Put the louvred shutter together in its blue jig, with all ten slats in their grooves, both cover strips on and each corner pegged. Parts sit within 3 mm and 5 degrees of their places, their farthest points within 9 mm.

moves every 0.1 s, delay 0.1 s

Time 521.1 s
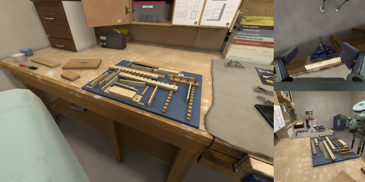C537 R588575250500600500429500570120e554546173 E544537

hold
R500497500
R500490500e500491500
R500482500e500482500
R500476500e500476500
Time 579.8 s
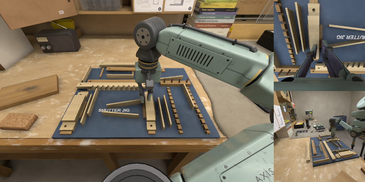C545 R504587336500600499400500499014e573541281 E500544

R450500517
R450500516
R449500516e466504544
R451500516e464507542
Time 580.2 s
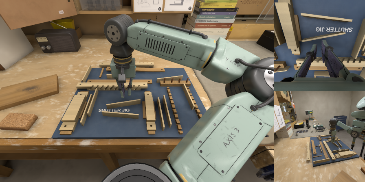C545 R483587343500600499400500499014e561541301 E500544

R451501517
R450500517
R452500516
R455501515e461496522
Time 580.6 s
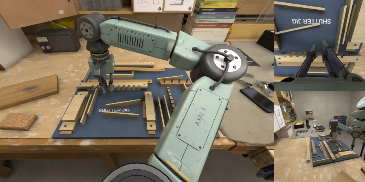C545 R462587350501600499400501499014e545542317 E500544

R467504511
R481506507e485507511
R492506503e495509507
Re500506503
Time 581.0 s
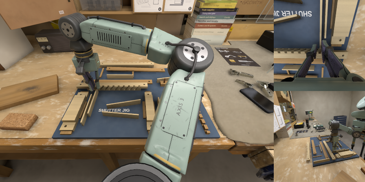C545 R448589355501600499400501499014e532542325 E500544

hold
hold
hold
hold
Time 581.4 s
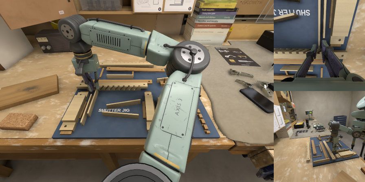C545 R448590355500600500400500499014e532543325 E500544

R501505501
R501511501
R500514500
R500513499
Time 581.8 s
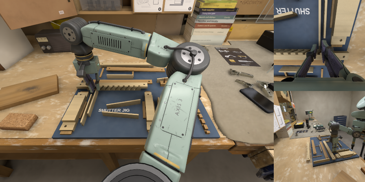C545 R448593355500600500400500499014e532544326 E500544

R500508500
hold
R500500500
R500500500500500500486
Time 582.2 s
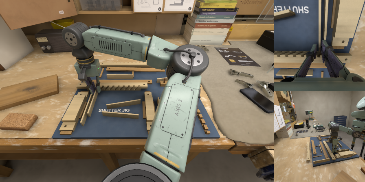C545 R448595355500600500400500499014e533546326 E500544

R500500500
hold
hold
hold
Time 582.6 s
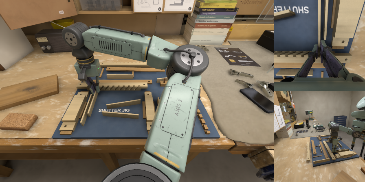C545 R448595355500600500400500499006e533546326 E500544

hold
hold
hold
R500493500
R502484501
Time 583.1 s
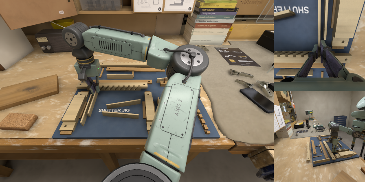C545 R448595355500600500400500499005e533546326 E500544

R511472504e504487492
R522468508e510486488
R534473512e519492486
R543484515e525500486
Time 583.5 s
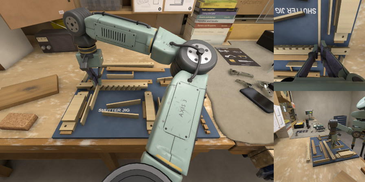C545 R454584357500600500400500499005e534542323 E500544

R549493518e528505486
R550498519e527507486
R550500519e526507485
R550500519e524507485
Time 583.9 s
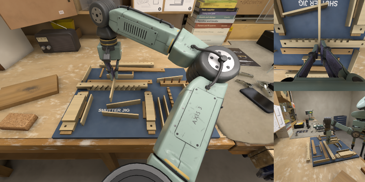C545 R474581364500600500400500499005e545543318 E500544

R550500518e521507486
R550500518e519507487
R550501518e517506488
R551501518e515506489
